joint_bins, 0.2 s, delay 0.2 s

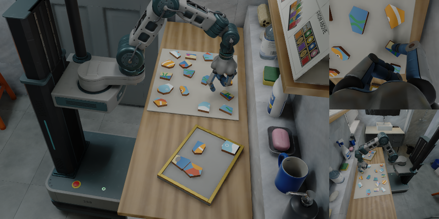R joints -9 0 24 102 0 54 58, 608 93 71, 0 0 -100, 66 -75 0, 0, tips 0 22 127, 39 0 158, 0 -18 94, -39 0 157. Torso joints 513. Base. Camera 537 -1071 1047, -11 70 -71, 99 17 2

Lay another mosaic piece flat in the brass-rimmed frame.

113 126 148 98 127 138 154 0 128 128 128 128 128 128 128 128 128 128 128 128 128 128 128 128
